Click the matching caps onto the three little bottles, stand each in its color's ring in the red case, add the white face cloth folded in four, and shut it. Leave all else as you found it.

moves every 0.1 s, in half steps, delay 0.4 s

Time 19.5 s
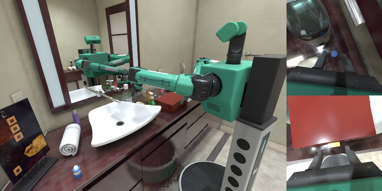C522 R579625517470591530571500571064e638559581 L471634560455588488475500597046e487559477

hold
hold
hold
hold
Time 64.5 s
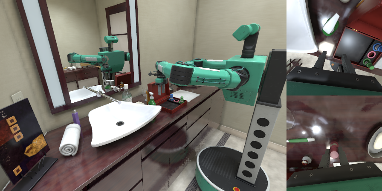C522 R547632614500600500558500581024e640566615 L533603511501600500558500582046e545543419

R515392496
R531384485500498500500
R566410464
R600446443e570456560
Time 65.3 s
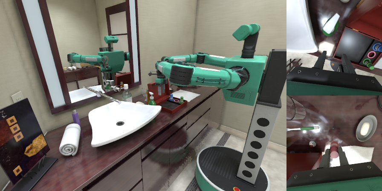C522 R560605606499600501558500582024e652550626 L533603511501600500558500582046e545543419

R518504367e454494464
R491510366e433502446
R478530373
R476552390
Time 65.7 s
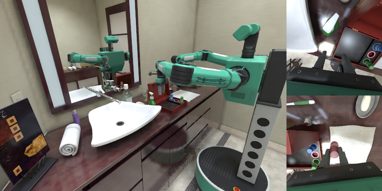C522 R578604585500600500557500582024e659547631 L533603511501600500558500582046e545543419

R486564431
R497562469
R503540491499498501500
R501512499
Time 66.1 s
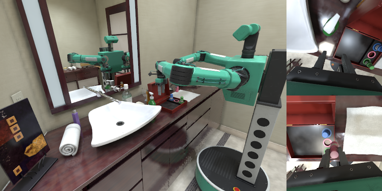C522 R574611558501600500557499582024e644549618 L533603511501600500558500582046e545543419

hold
hold
hold
R503518500
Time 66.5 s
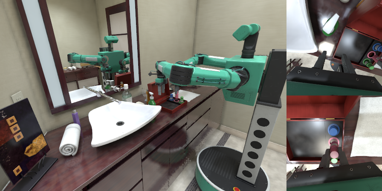C522 R573620554500600500556500583024e641554616 L533603511501600500558500582046e545543419

R504536499500502500500
R504536499
R503528500501500501500
R503524500
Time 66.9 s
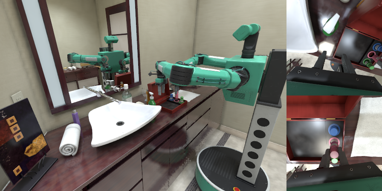C522 R573622554500600500556500583024e641555616 L533603511501600500558500582046e545543419

R503522500
R501512501
hold
hold
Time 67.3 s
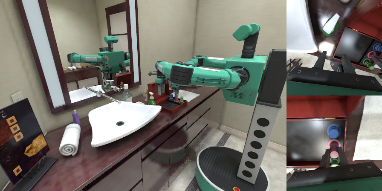C522 R573629553500600500557500582024e640559616 L533603511501600500558500582046e545543419

R503500500500500500522 L503498500500500500489
L503496500
hold
hold
R503496500
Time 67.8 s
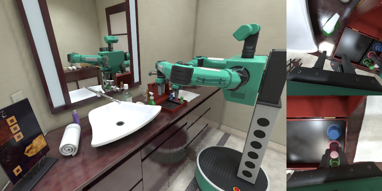C522 R573630553500600500557500582025e640560615 L533603511501600500558500582046e545543419

R501492501 L507498504
R503464500 L527506521501502501500
R509438506500502500500 L553514540501504504500
R537438528500506500500 L577520561501504504500
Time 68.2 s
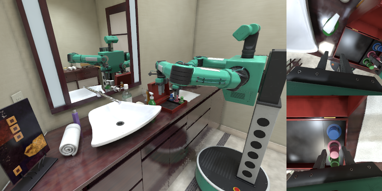C522 R573631553500600500557500582046e640560615 L533603511501600500558500582035e545543419

R566454553500510500500 L594524575503506503500e480484578
R587482574500512500500e579482571 L600526581504508504500e483478592
R592506584500512500500e592492575 L599524579504506504500
R575518598500512500500 L599526576503506503500
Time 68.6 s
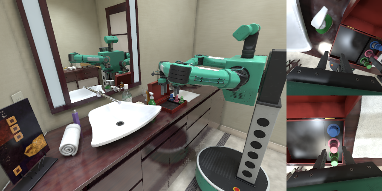C522 R576621556500600501558499581046e644554619 L543606519499600501559500580035e543542426

R551520611499512499500 L599526576503508503500
R520522620499512499500 L597526578504508504500e500492623
R496524625500512500500 L600528578504506504500e507492624
R476520625501510499500 L600526578504506504500e517500628
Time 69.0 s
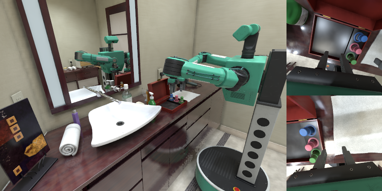C522 R593620574499600501565500576046e663552634 L564612536496600503564500577035e540538448

R466518618501508499500 L597526578504508504500e526508628
R466514592501506501500 L597526578506508503500e536510627
R473510565501504501500 L597526578506508503500e544512624
R485502533 L597526575504508504500e551516620
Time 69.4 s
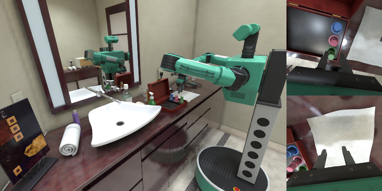C522 R593625601500600500572500570046e675556642 L586618553493600505567501574035e541536475

R494498509 L594524572504506504500e557520611
L576520560503506503500e549522587
L554514545e538516559
L527506521503502500500
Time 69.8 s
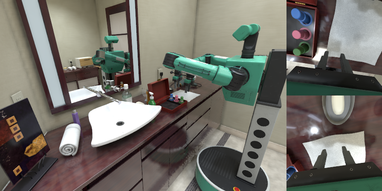C522 R587628616500600499574500568046e676558642 L607624571491599508572501570035e551538503

hold
L499496499
hold
R501498499
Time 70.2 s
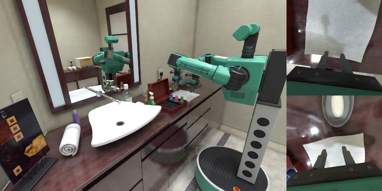C522 R587628617500600500574500568046e675558642 L620628581490599509574501568035e560541517

hold
L499500496
R500498494
hold
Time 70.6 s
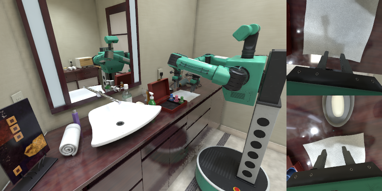C522 R587628616500600500574500568046e675558642 L620628581490599510574500568035e560541517

R500498497
hold
hold
R496528496500502500489 L503526491
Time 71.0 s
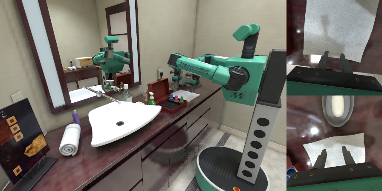C522 R587628616500600500574500568046e675558642 L619628581490599510574500568035e560541517

R490556493 L504554487
R491564494 L503558489
R496552496 L503548491500502500500
R499536496 L503534494
R500522497 L501522496
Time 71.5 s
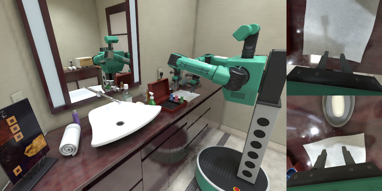C522 R587632616500600500574500567035e674561641 L620632580490599510574500568035e559544518

L500510497
R501502499
hold
hold
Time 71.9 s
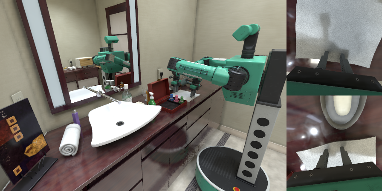C522 R585643615500600500574500567035e672566641 L620642579490599510574500567035e559549519

hold
L500502497
R501504499 L500504497
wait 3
R500504497500500500490 L500504497500500500490
R500504497500500500490 L500504497500500500490
R500504497500500500490 L499504496500500500490
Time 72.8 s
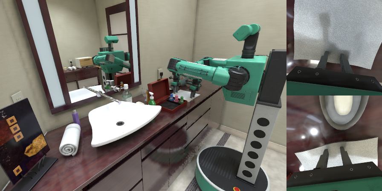C522 R585643616500600500574500567035e672566641 L620642579490599511574500567035e559550519

R500504497500500500490 L499504496500500500490
R500504497500500500490 L500504497500500500490
R501504499500500500492 L500504497500500500492
R501504499500500500493 L500504497499500501492
hold
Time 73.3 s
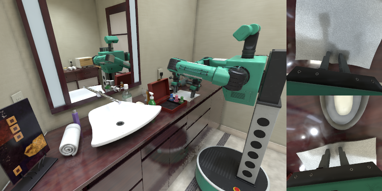C522 R585643615500600500574500567015e672566641 L620642579491599511574500567016e559550519

hold
hold
hold
R500500497 L499500496
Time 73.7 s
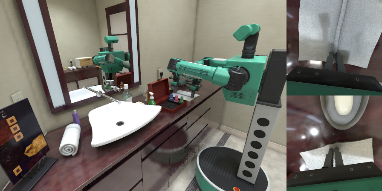C522 R585643615500600500574500567006e672566641 L620642579490599511574500567009e559550519

R494480492 L493478490
R487454485 L486452483
R480430478 L481430479
R478420473 L478422476
R478418476 L478420476
R478420479 L480422478499500499500
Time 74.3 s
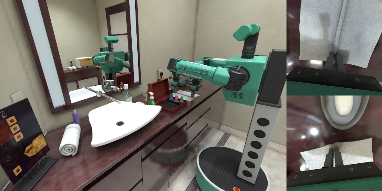C522 R584641615500600500574500567006e671564640 L619639578490599510574500567009e558547516

R490426487 L490426487e492458468
R504436501 L504436501
R529474522 L529474522
R549514542 L549516542
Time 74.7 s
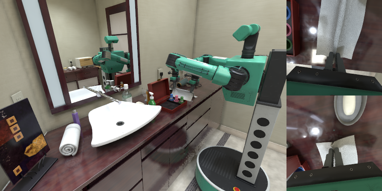C522 R579624610500600500574500567006e667556638 L614623573490599511574500567009e554537507

R557538553e556516529 L557538553
R556542552e551516525 L556542552
R553544543 L552544545
R550548540 L550548540503500500500
